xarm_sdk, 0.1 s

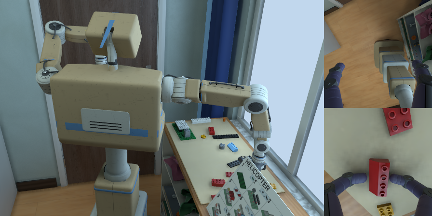R 68 -653 877, 0 0 -100, 96 -29 0, 38, tips 0 -27 128, 0 28 130. L 374 166 1182, 0 0 -100, 0 -100 0, 126, tips 0 75 146, 0 -74 147. Base. Camera -1081 -328 1857, 88 10 -46, 13 -99 3
right.set_servo_cartesian([68.0, -652.6, 876.9, 180.0, 0.0, 73.1])
right.set_gripper_position(255)
right.move_thumb(0.0, -26.9, 128.5)
right.move_index(0.0, 27.5, 130.2)
left.set_servo_cartesian([373.7, 166.3, 1181.5, -179.9, 0.1, 0.0])
left.set_gripper_position(850)
left.move_thumb(0.0, 74.6, 146.0)
left.move_index(0.0, -74.1, 146.5)
base.move(0.0, 0.0, 0.0)

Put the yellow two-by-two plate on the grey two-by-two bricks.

right.set_servo_cartesian([68.0, -652.6, 881.1, 180.0, 0.0, 73.1])
right.set_gripper_position(263)
right.move_thumb(0.0, -27.8, 129.3)
right.move_index(0.0, 27.9, 130.2)
left.set_servo_cartesian([373.7, 166.4, 1181.5, -180.0, 0.2, 0.0])
base.move(-0.1, -0.1, 0.0)
